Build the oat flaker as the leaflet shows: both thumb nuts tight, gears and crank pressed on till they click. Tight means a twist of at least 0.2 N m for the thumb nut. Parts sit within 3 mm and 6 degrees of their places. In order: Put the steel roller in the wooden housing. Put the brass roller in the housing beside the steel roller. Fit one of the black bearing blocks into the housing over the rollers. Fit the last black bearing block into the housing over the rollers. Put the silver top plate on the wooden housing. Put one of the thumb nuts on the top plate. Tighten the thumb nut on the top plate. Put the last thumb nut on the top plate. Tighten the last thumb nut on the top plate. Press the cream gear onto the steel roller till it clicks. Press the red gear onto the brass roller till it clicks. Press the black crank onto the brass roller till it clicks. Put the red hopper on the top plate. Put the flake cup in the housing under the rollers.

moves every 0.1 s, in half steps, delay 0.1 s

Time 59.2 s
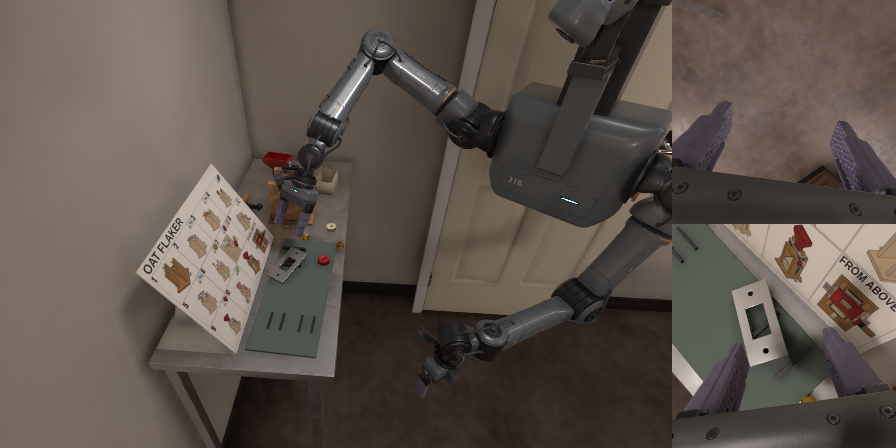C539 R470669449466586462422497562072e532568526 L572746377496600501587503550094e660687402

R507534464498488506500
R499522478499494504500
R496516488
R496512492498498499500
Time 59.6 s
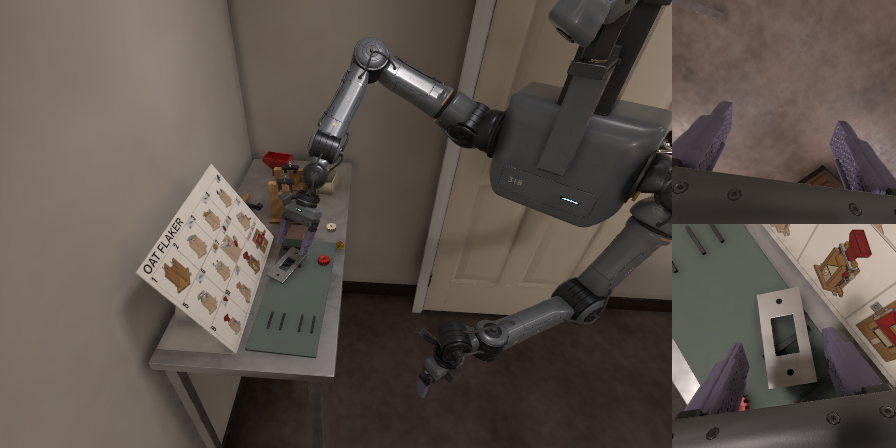C539 R471677440467584458416494553072e527572520 L572746377496600501587503550094e660687401

R497506497
R498502499500500500500
R500500500
hold
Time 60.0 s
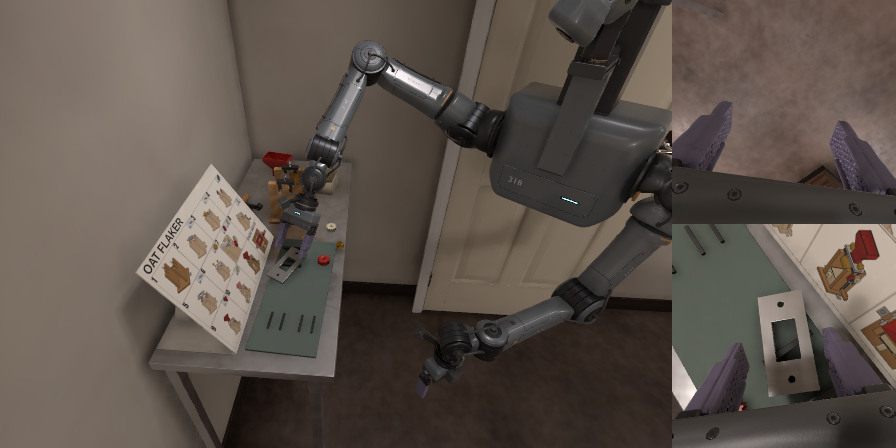C539 R471679439467584457415494553072e526573519 L572746377496600501587503550094e660687402

hold
R497510497
R494520494501500503500
R490528488
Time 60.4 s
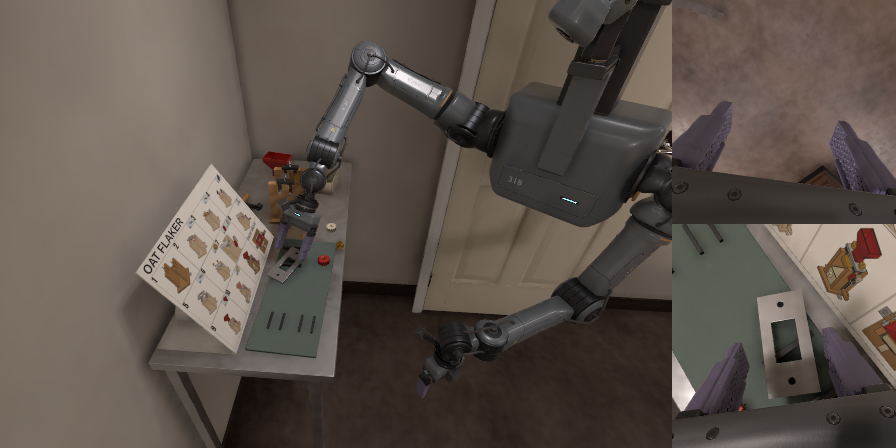C539 R470680439467584457415494553072e526574519 L572746377496600501587503550094e660687402

R487534483499500502500
R488530485499500502500
R491522488
R494510494
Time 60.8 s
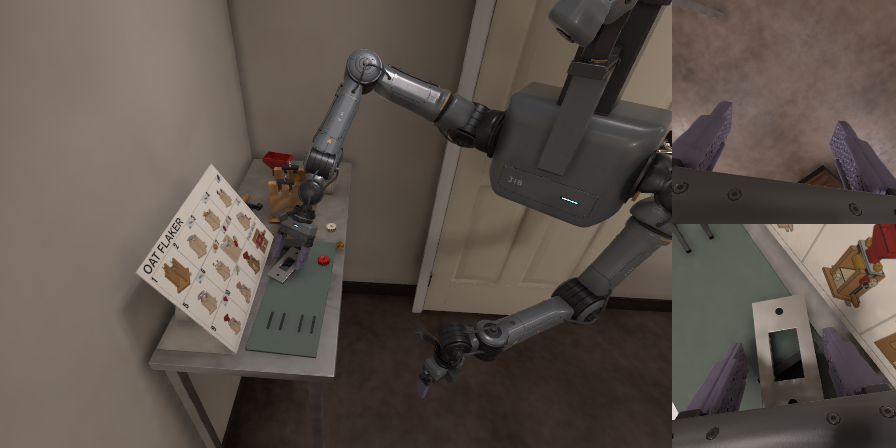C539 R468687435466584457415493553072e522577513 L572746377496600501587503550094e660687401

R498504499
hold
R502500501500500500470
hold
hold
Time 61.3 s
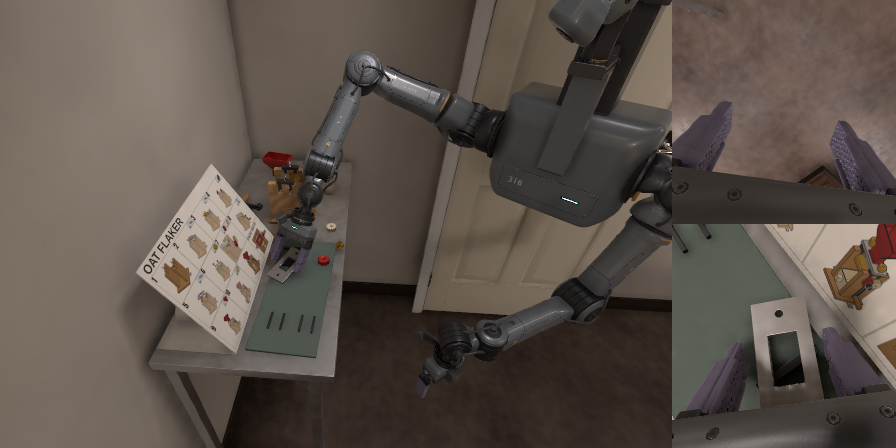C539 R468688435466584457415493553072e522578512 L572746377496600501587503550094e660687402

hold
hold
hold
hold
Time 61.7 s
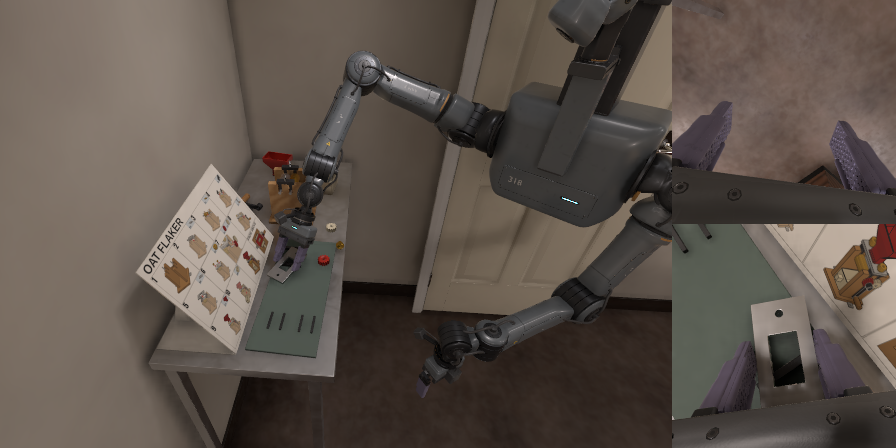C539 R468688435466584457415493553055e522578512 L572746377496600501587503550094e660687402

hold
R497484501
R496466505500498500500
R491446518502496501500
R485432535504494499500
